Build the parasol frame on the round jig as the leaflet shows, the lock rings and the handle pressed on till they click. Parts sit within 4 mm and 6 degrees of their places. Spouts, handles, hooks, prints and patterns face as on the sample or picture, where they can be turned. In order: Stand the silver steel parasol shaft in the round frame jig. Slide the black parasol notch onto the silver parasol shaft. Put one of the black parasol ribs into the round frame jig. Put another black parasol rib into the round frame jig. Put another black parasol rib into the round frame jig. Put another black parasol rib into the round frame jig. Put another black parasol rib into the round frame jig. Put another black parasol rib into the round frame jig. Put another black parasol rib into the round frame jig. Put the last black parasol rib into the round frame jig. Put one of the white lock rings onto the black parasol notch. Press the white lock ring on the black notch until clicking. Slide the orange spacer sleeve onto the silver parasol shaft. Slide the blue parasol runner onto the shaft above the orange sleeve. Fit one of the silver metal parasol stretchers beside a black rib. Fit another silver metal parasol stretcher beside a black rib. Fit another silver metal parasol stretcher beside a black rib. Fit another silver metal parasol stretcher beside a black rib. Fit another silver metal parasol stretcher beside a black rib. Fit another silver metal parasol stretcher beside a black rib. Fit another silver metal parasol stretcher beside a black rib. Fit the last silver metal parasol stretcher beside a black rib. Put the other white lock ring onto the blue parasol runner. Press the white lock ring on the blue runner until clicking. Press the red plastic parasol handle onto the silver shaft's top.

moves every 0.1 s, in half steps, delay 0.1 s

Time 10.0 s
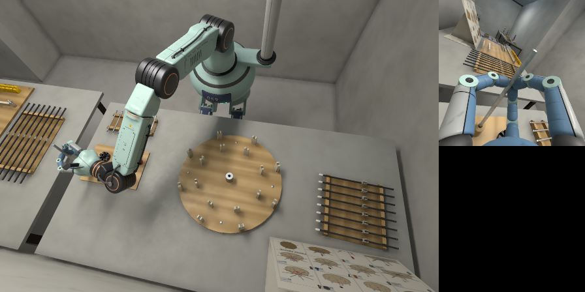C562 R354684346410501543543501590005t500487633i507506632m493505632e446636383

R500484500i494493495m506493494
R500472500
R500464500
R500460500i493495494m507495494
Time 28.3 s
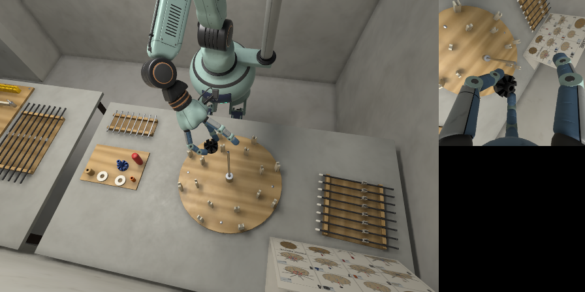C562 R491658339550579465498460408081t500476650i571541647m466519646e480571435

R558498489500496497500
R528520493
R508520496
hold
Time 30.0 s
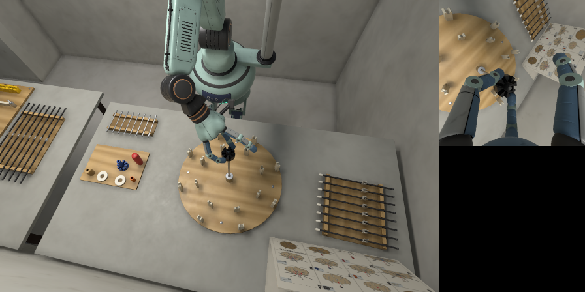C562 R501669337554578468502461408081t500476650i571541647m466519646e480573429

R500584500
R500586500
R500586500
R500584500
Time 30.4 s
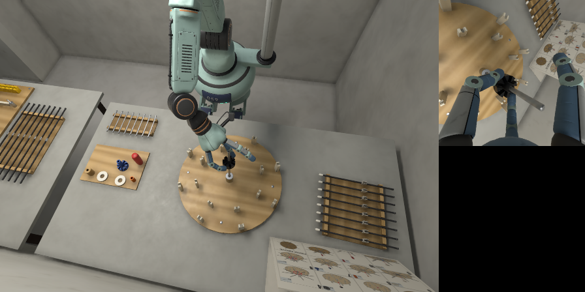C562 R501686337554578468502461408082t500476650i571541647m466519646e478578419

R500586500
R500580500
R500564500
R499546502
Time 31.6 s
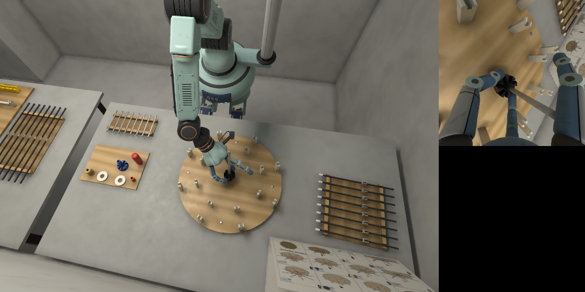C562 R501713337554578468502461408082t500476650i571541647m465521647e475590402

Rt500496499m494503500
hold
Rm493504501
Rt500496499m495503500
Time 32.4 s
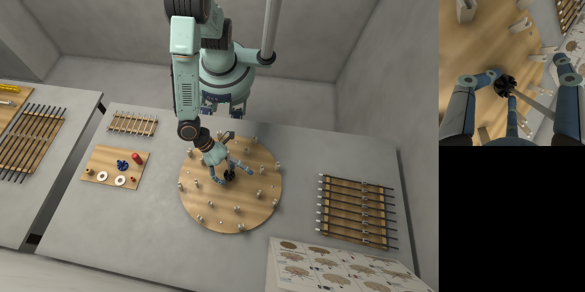C562 R501712337554578468502461408092t500470648i571541647m458525647e475590402

hold
Rt500501500
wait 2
R490484507
R480468517
R482458534504500508500
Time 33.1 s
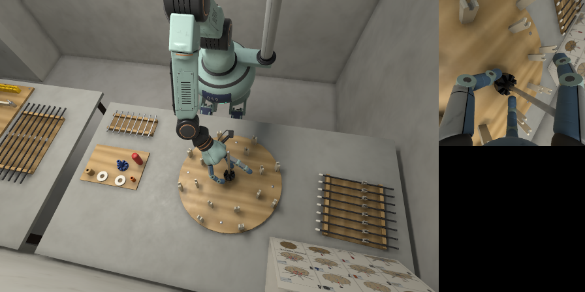C562 R500710338554578468502461408091t500472647i571541647m458525647e475589403

R497458548509500514500
R534472561515500526500
R567490563521500536500
R593496533519500534500
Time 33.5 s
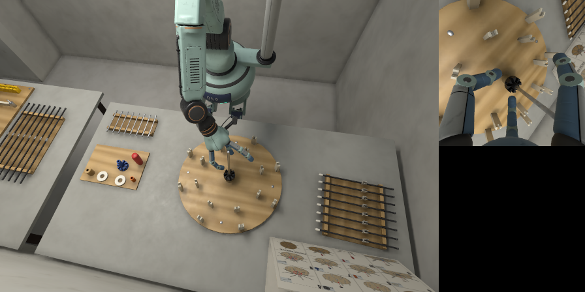C562 R503703349542587475507469405091t500472647i571541647m458525647e479580415

R602496492515500529500
R590498448515500526500
R567498415516500525500
R528500401518500526500
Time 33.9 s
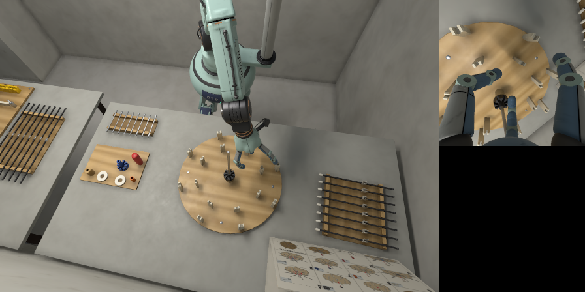C562 R522703345522597486513483402091t500472647i571541647m458525647e490580415

R498500403517502530500
R485500424513502525500
R485500451508500516500
R490500477503500510500
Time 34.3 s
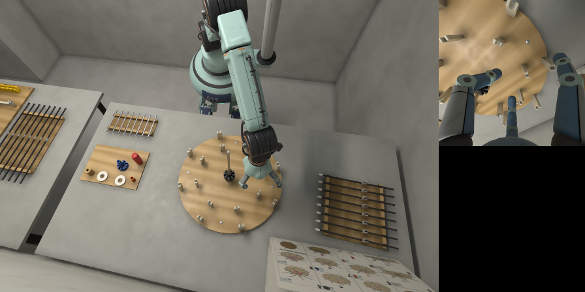C562 R522703328504600498514497401091t500472647i571541647m458525647e498593399

R495500494
hold
hold
hold
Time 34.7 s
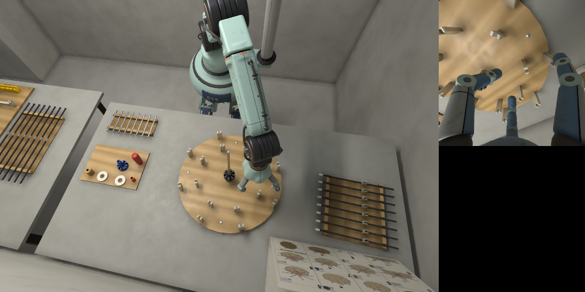C562 R521703325500600499514499401091t500472647i571541647m458525647e499596397

Rt500492502m496502501
Rt500475505m486507502
Rt500458502m477513501
Rt500459498m476514499
Rt500472495
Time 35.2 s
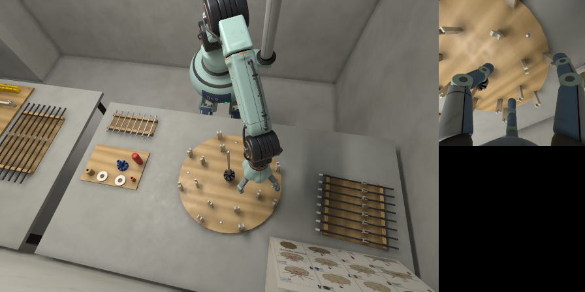C562 R521703325500600499514499401117t500447652i571541647m445532649e498595397

Rt500485496
Rt500494498m498501499
hold
R500498500t500506500i494497499m505497499
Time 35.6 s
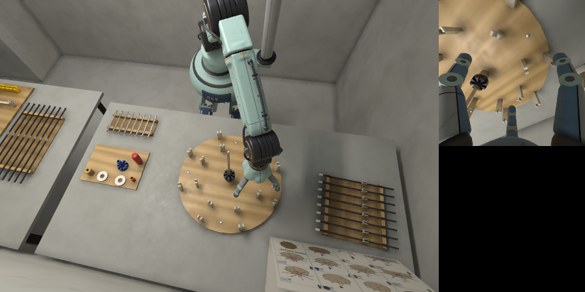C562 R521703325500600499514499401142t500418647i571541647m429541647e498595397

R501496498t500513500i489494500m510494500
R501492498t500512500m510494500
Rt500509500i491494500m509494500
Rt500506500i491494500m509495500
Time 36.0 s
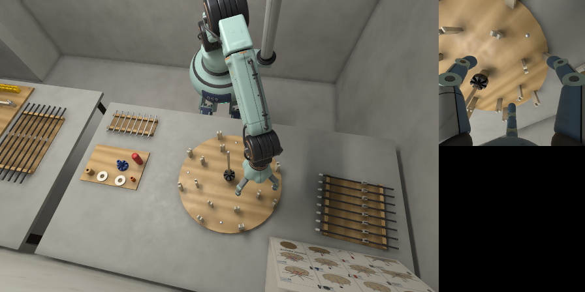C562 R521702325500600499514499401126t500429647i562536647m438536647e498595397

Rt500505500i491494500m509495500
Rt500505500i491495500m509495500
Rt500506500i490495500m509495500
Rt500507500i490495500m509495500
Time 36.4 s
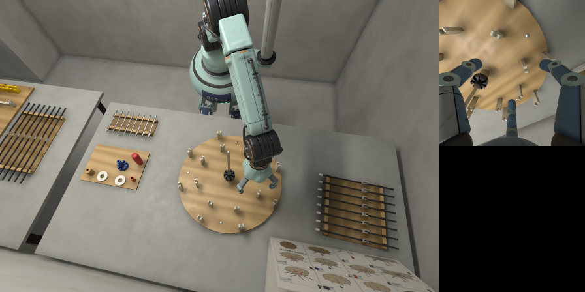C562 R521702325500600499514499401105t500437647i551529647m449529647e498595397

Rt500508500i490494500m510494500
Rt500509500i490494500m510494500
Rt500509500i490494500m510494500
Rt500508500i489494500m511494500
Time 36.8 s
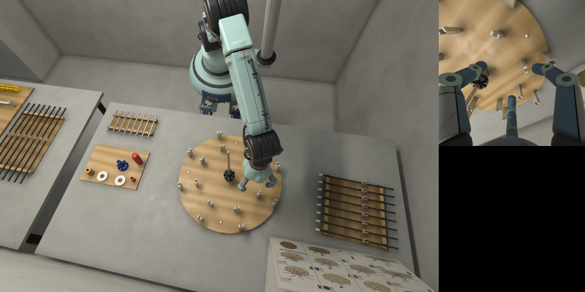C562 R521702325500600499514499401081t500446647i540523647m460523647e498595397

Rt500511500i489494500m511494500 B500501500
Rt500512500i489493500m511494500 B500504500
Rt500512500i489493500m511493500 B499508500
Rt500513499i489493499m511493499 B499512500
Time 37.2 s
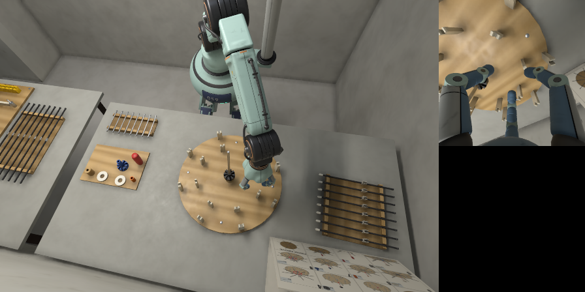C562 R521702325500600499514499401053t500459647i527516647m473516647e499595397

Rt500513499i494497499m506497499 B500516500
Rt500513500i495497500m505497500 B500520500
Rt500512500m504498500 B500523500
Rt500501499i495497498m505497498 B500526500
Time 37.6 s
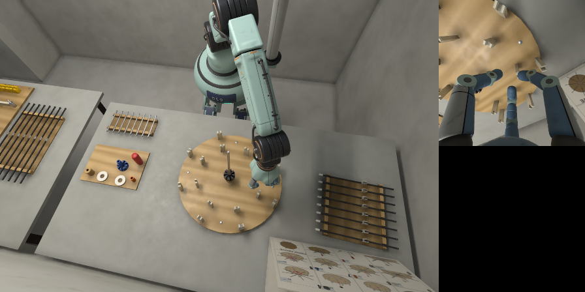C562 R528702324500600499514499401028t500475646i518510647m482510647e506595396

Rt500499500i499499500m502499500 B500528501
Rt500503499i496498498m503498498 B499531501
Rt500509498i492496497m507496497 B499533500
Rt500512495i487493493m512493493 B499535500
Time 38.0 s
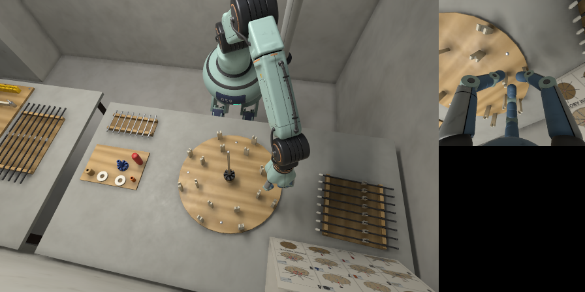C562 R538702322500600499514499401021t500478646i515508646m486508646e518595394

Rt500499501i503502502m497502502 B500537500
Rt500496503 B500538500
Ri508505504 B499538500
B499539501
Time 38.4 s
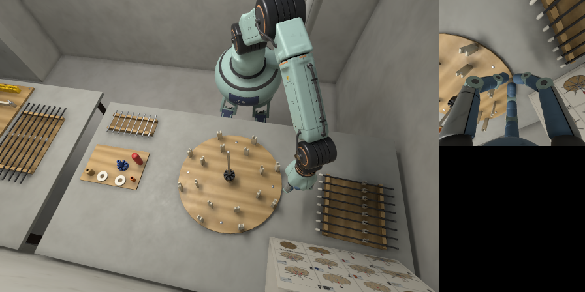C562 R554702319500600499514499401008t500485645i509505644m490505644e533595391

B499538501
B500538500
B500537500
B500536500
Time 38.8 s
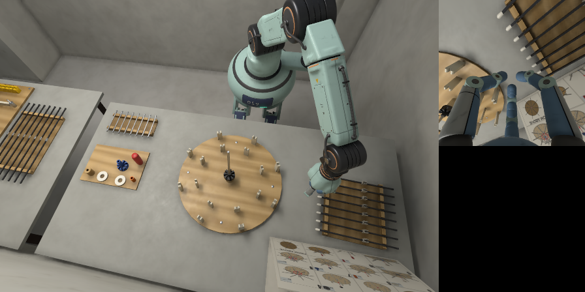C562 R572702316500600499514499401019t500482647i515509647m485509647e550595388

B499534500
B499532500
B499529501
B500527501
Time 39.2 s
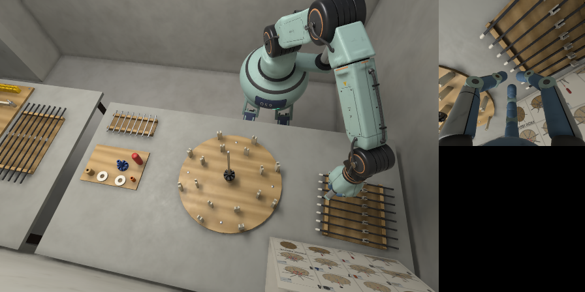C562 R587702313500600499514499401019t500482647i515509647m485509647e565595385

B500524500
B500520500
B500517500
B500513500
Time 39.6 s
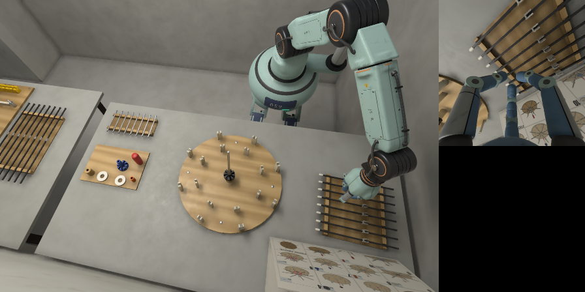C562 R598702311500600499514499401019t500482647i515509647m485509647e575595383

B500510500
B500506500
hold
hold
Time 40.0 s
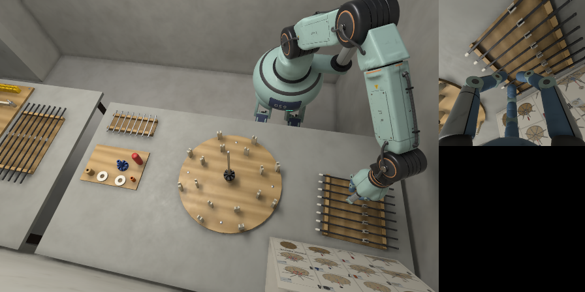C562 R602702311500600499514499401019t500482647i515509647m485509647e580595382

R500500497
R499504482500506500500
R499512462500514500500
R496520432500524500500
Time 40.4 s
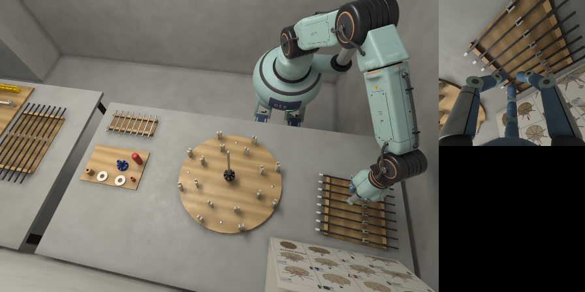C562 R602702309500600499513499401019t500482647i515509647m485509647e580596381

R497526408500532500500
R497530395498538499500
R496532399498536499500
R497540425498526499500
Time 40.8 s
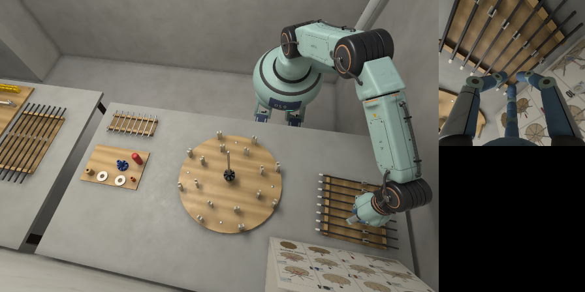C562 R602706294500600500494500400019t500482647i515509647m485509647e581613369

R498550453497516500500
R498546479497508500500
R499536494
R500518500
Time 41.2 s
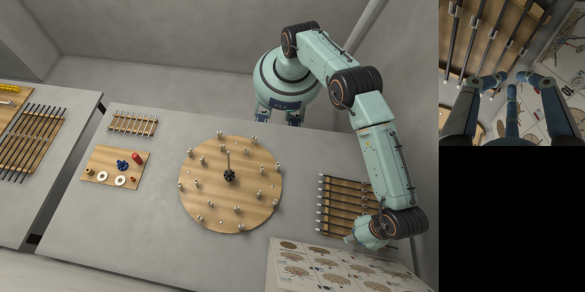C562 R601715279500600499477499403019t500482647i515509647m485509647e582630361

hold
R500500500
hold
hold
R503506500
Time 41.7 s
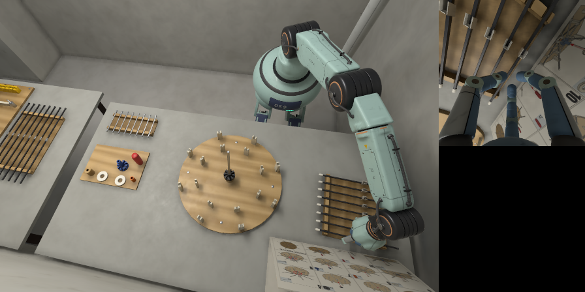C562 R601719279500600499476499403019t500482647i515509647m485509647e582631361

R506512499
R507518500
R506524502
R504522501
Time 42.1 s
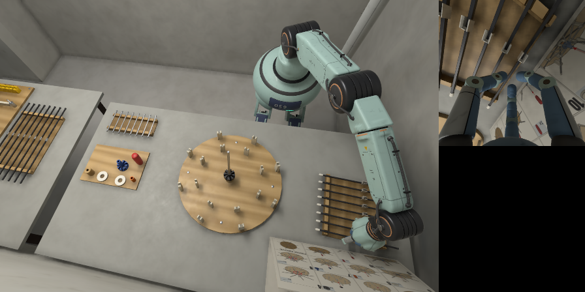C562 R602721279500600499476499403019t500482647i515509647m485509647e583632361

R501514498
R500506500
hold
hold
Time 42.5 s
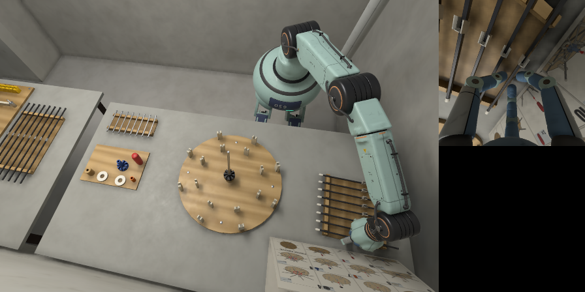C562 R602724279500600499476499403019t500482647i515509647m485509647e583634360

hold
Rt500506500i495497500m504497500
hold
Rt500506500i495497500m505497500
Rt500506500i495497500m505497500
Rt500501499i495497499m505497499
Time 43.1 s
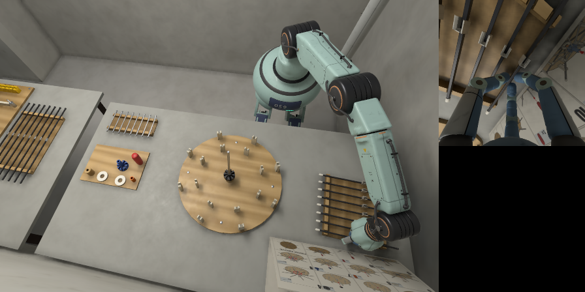C562 R602724279500600499476499403010t500487647i511506647m488506647e583634360

Ri494496499m501500499
Rt500506497i496497497m504497497
Rt500514494i490493493m511493493
Rt500519491i484490488m517489489
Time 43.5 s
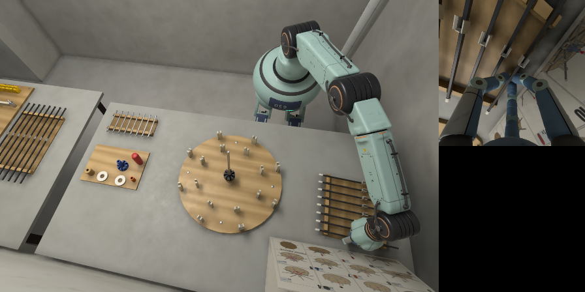C562 R602724279500600499476499403005t500487647i507505647m491506646e583634360

Rt500520490i482488487m518488488
R500488500i483487487
R500466500t500518490i482488486m518488487
R495446504502502501500
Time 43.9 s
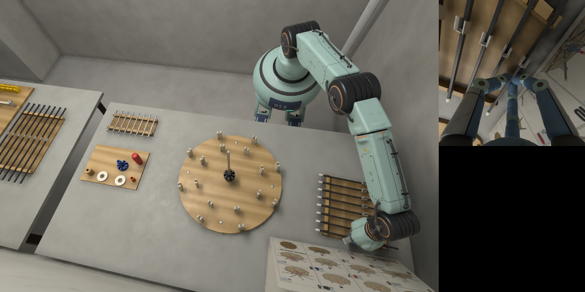C562 R602724279500600499476499403001t500490647i506505646m494505645e583634360

R483436512
R459444531501504498500
R429460554501508498500
R409476571502510501500
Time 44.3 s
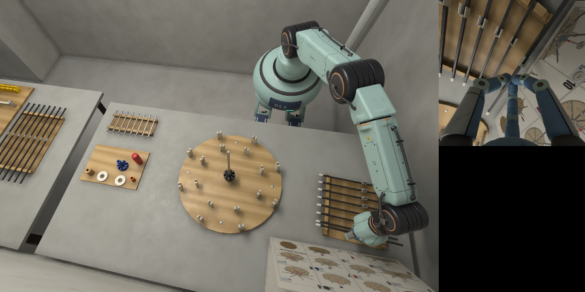C562 R600713281500600499475499403001t500490647i505505646m494505645e580622364

R402486579502510501500
R401490581502510501500
R402494584503510500500
R402496584503508500500
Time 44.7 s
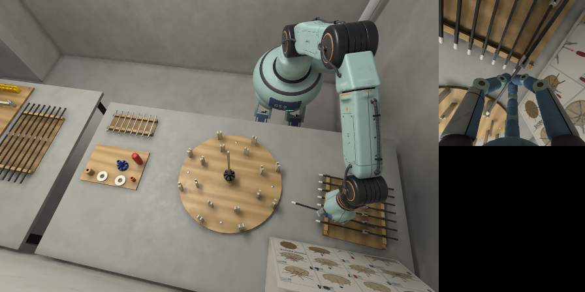C562 R578708299500600499467499405001t500490647i505505646m494505645e570603375

R402494584502506501500
R404494583502506501500
R402494584502506501500
R401494581502506501500
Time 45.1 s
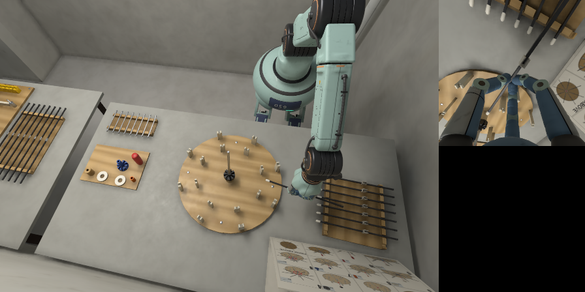C562 R556707317500600499462499407001t500490647i505505646m494505645e561591386

R400494580
R400496580502504501500
R399494577502506501500
R397494573502506501500
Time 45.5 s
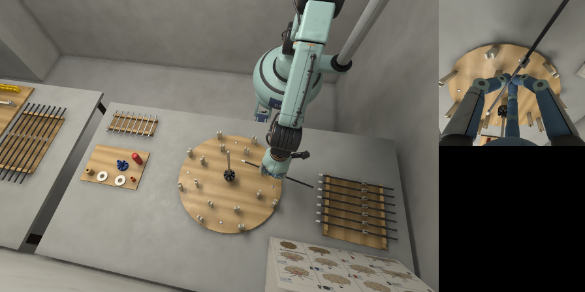C562 R535706335500600499459499409001t500490647i505505646m494505645e553584396

R394494568500506500500
R392492564500506500500
R389492561502506501500
R383492555502506501500
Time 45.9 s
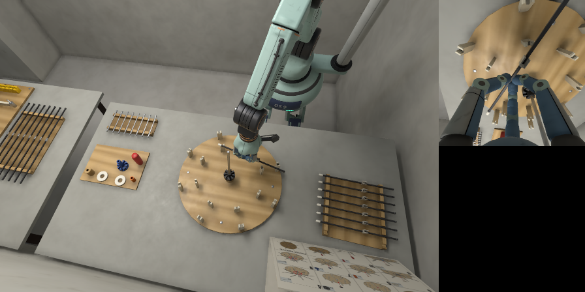C562 R512704351501600499455499411001t500490647i505505646m494505645e546581403

R380490542502506501500
R378488525502508501500
R373488509500510500500
R382496494499510502500
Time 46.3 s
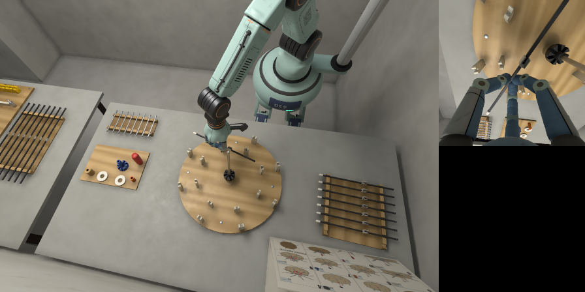C562 R490702360501600499451500413001t500490647i505505646m494505645e536584405

R403510482500508503500
R437524480
R472536487499502502500
R495532494499502502500
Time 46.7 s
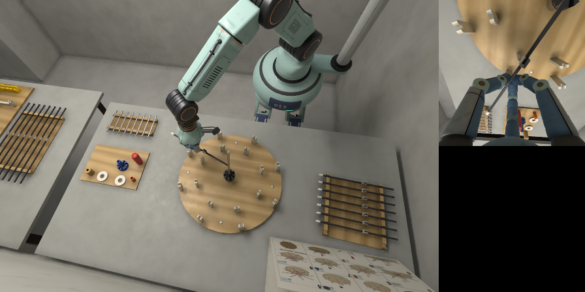C562 R465704358501600499446500416001t500490647i505505646m494505645e523593401

R502516497
hold
hold
hold
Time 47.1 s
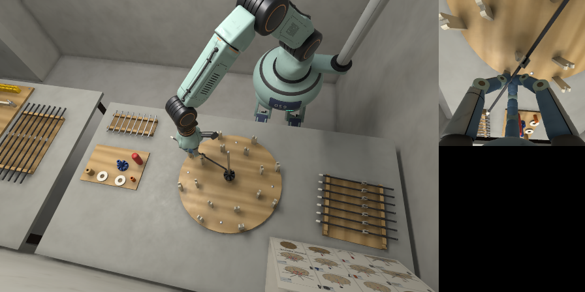C562 R464708357500600499445499417001t500490647i505505646m494505645e521595400

hold
R501502498
R502506497
R502512494502500501500
R502514494502500504500
R502516494
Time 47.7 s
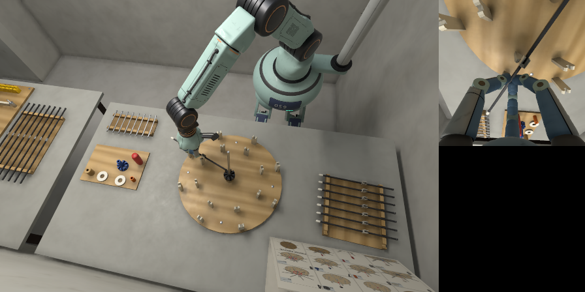C562 R465709356500600499445499417001t500490647i505505646m494505645e521596399

R501518498
R500518500
R500518500
R500514500
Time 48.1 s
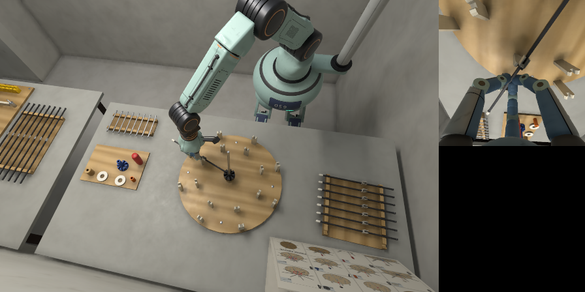C562 R465713356498600500445499417001t500490647i505505646m494505645e520597398

R500508500
hold
hold
Rt500516491i485489488m515489489
Rt500507495i494494495m506495495
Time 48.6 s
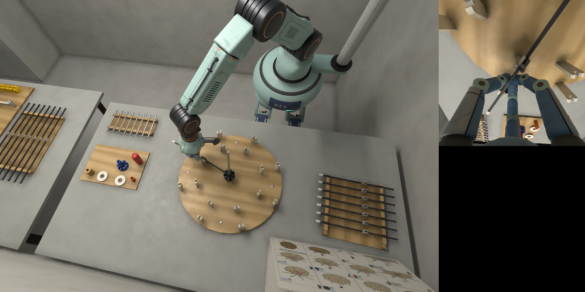C562 R465715356498600500445499417001t500490647i505505646m494505645e520598397

Rt500496499i506501500m495501500
Rt500493500i509503501m491503501
Rt500493500i510503501m490503502
Ri508503501m491503502
Rt500499500i503501501m497501501
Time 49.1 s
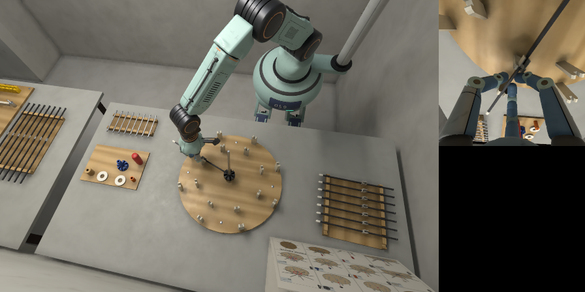C562 R465715356498600500445499417015t500484647i513508646m487508646e520598397

hold
R501488498i501500501m501500500
R501468498
R506452499
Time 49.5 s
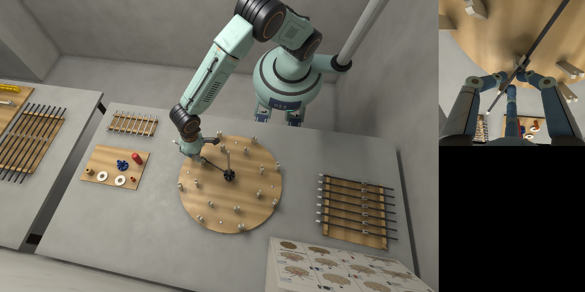C562 R465714356498600500445499417020t500483647i515509647m484509647e520598397

R516450499
R542462497i499500500
R580482493500498500500
R606496492500496500500
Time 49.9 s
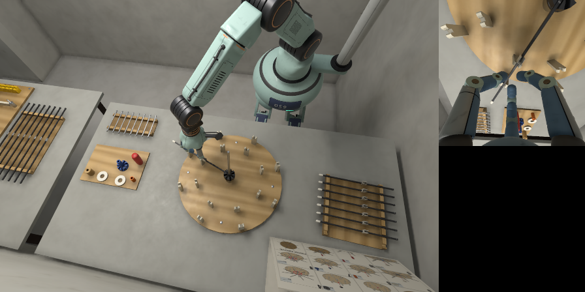C562 R470704355498600500445499417020t500483647i516509647m484509647e526592400

R620504490502494501500
R621506489502490501500
R622506487500484500500
R617504478498480499500
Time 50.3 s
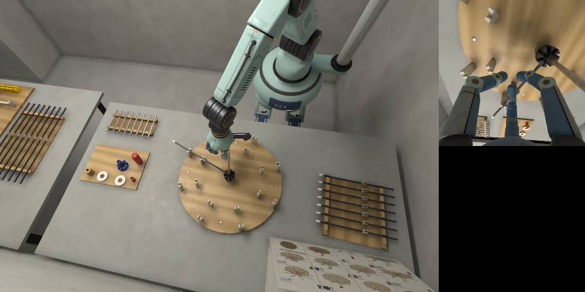C562 R494705353497600500449498414019t500483647i515509647m484509647e539584402

R610502460500478497500
R608502444501480498500
R602502434501484498500
R599502432500486497500
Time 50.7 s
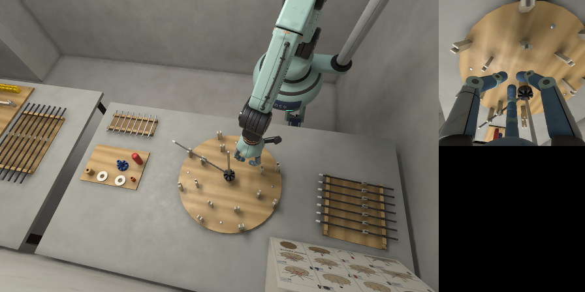C562 R519705345497600500463498407019t500483647i515509647m484509647e549582401

R600504430500490497500
R599506429498492499500
R600506428498494499500
R599506432500496497500
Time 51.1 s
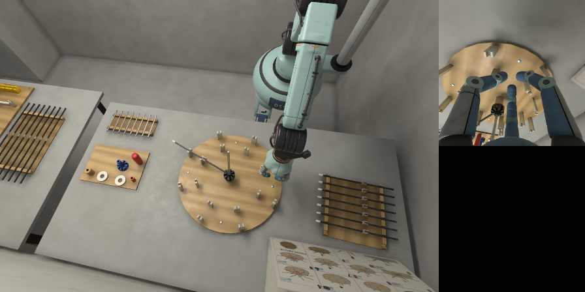C562 R541706330497600499471499404019t500483647i515509647m484509647e556586393

R599506432500496497500
R600506430
R599508432497498498500
R601508433
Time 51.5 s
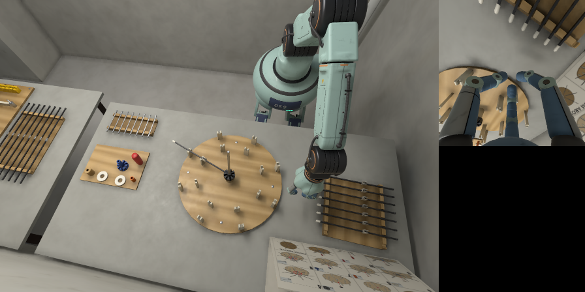C562 R563707315498600500473499404019t500483647i515509647m484509647e564593384

R602508432500498497500
R599510432500498497500
R599514432498498499500
R595520437498498499500
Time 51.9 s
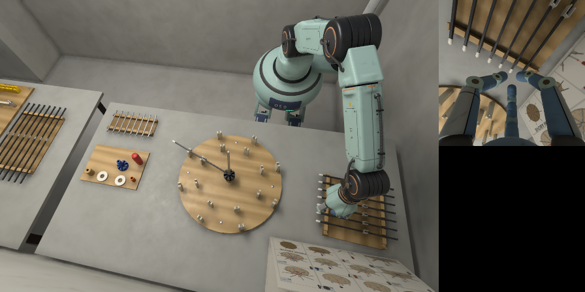C562 R582709302499600500474499403019t500483647i515509647m484509647e573604374

R582526444
R561534459498498499500
R530538477
R510530493
